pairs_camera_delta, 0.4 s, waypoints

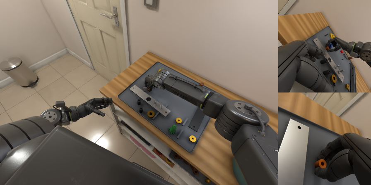R 56 -25 724, 0 58 81, -34 -76 55, 12, tips 12 24 105, 20 49 105, 5 49 105, -8 34 55, -17 32 50. L -139 61 527, 99 12 -5, -10 54 -84, 81, tips 13 10 103, 18 -89 104, 3 -90 105, -11 -90 102, -24 -88 86. Base. Camera 588, 0 -59 -81

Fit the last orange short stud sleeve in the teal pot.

R: position x=+0 y=-3 z=-5 grip=-12 thumb thumb_x=+1 thumb_y=+11 thumb_z=-3 index index_x=-1 index_y=-4 index_z=-1 middle middle_x=+0 middle_y=-4 middle_z=-2 ring ring_x=+0 ring_y=+0 ring_z=-3 little little_x=+1 little_y=+0 little_z=-3 | L: position x=+0 y=+0 z=+0 | base forward=+0 left=+0 turn_left=+0.0
